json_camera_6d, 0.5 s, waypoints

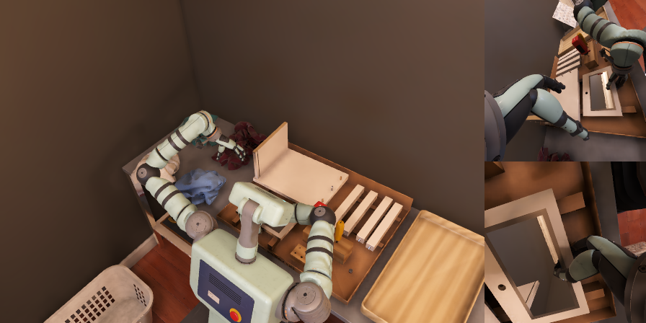R 82 258 1648, 28 -24 93, -5 96 26, 22, tips 13 28 104, 17 65 105, 3 60 105. L -48 -13 1541, 9 72 69, -99 -1 13, 81, tips 13 11 103, 18 -89 104, 4 -90 105. Base. Camera 1373, -9 -72 -69
{"right": {"position": [0.082, 0.258, 1.648], "rotation": [0.959, 0.121, -0.254, -0.053, 0.964, 0.261], "gripper": 0.022, "thumb": [0.013, 0.028, 0.104], "index": [0.017, 0.065, 0.105], "middle": [0.003, 0.060, 0.105]}, "left": {"position": [-0.048, -0.013, 1.541], "rotation": [-0.102, 0.692, -0.715, -0.991, -0.008, 0.133], "gripper": 0.081, "thumb": [0.013, 0.011, 0.103], "index": [0.018, -0.089, 0.104], "middle": [0.004, -0.090, 0.105]}, "base": [0.000, 0.000, 0.000]}

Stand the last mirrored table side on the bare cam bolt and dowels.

{"right": {"position": [0.082, 0.258, 1.648], "rotation": [0.959, 0.121, -0.255, -0.053, 0.964, 0.260], "gripper": 0.000, "thumb": [0.016, 0.051, 0.093], "index": [0.017, 0.048, 0.101], "middle": [0.003, 0.051, 0.102]}, "left": {"position": [-0.048, -0.013, 1.541], "rotation": [-0.102, 0.692, -0.715, -0.991, -0.008, 0.134], "gripper": 0.081, "thumb": [0.013, 0.011, 0.103], "index": [0.018, -0.089, 0.104], "middle": [0.004, -0.089, 0.105]}, "base": [0.000, 0.000, 0.000]}
